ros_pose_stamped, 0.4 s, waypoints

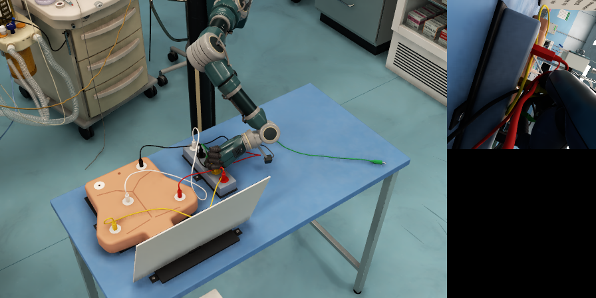R 67 -670 67, -92 18 -36, -19 -98 0, 0, tips 16 38 106, 19 58 109, 7 45 63, -10 43 56, -22 42 51. Base. Camera 369 -1924 1340, -14 71 -69, 98 18 -1
pose: {position: {x: 0.0667, y: -0.6698, z: 0.0666}, orientation: {x: -0.820, y: 0.078, z: 0.565, w: 0.054}}
gripper: {position: 0.0000}
thumb: {thumb_x: 0.0155, thumb_y: 0.0375, thumb_z: 0.1057}
index: {index_x: 0.0185, index_y: 0.0584, index_z: 0.1091}
middle: {middle_x: 0.0069, middle_y: 0.0450, middle_z: 0.0625}
ring: {ring_x: -0.0098, ring_y: 0.0429, ring_z: 0.0557}
little: {little_x: -0.0219, little_y: 0.0417, little_z: 0.0508}
base: {forward: 0.0000, left: 0.0000, turn_left: 0.000}

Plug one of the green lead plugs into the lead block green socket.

pose: {position: {x: 0.0664, y: -0.6700, z: 0.0664}, orientation: {x: -0.819, y: 0.077, z: 0.565, w: 0.054}}
thumb: {thumb_x: 0.0210, thumb_y: 0.0596, thumb_z: 0.0901}
index: {index_x: 0.0234, index_y: 0.0349, index_z: 0.0913}
middle: {middle_x: 0.0068, middle_y: 0.0456, middle_z: 0.0617}
ring: {ring_x: -0.0100, ring_y: 0.0431, ring_z: 0.0547}
little: {little_x: -0.0216, little_y: 0.0417, little_z: 0.0501}
base: {forward: 0.0001, left: -0.0001, turn_left: 0.000}
